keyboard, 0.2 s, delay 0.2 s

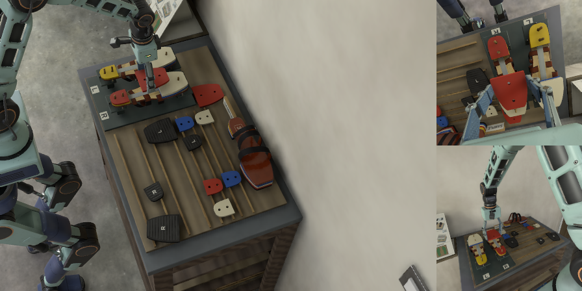R -163 1461 1179, 0 100 0, -38 0 93, 84. Base. Camera 1612, 4 84 54, 100 -5 0

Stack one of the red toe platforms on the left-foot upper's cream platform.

> d5 f4 w46 x3
